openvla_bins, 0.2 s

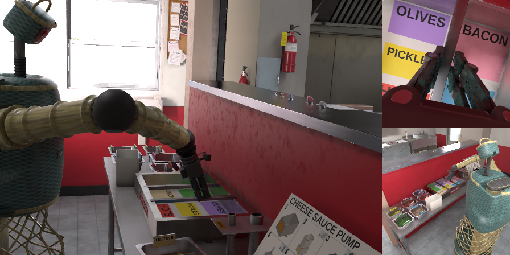R 41 252 1644, 31 89 33, 24 26 -94, 19. Camera 630, 4 -98 -17

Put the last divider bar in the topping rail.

127 130 129 116 128 125 0
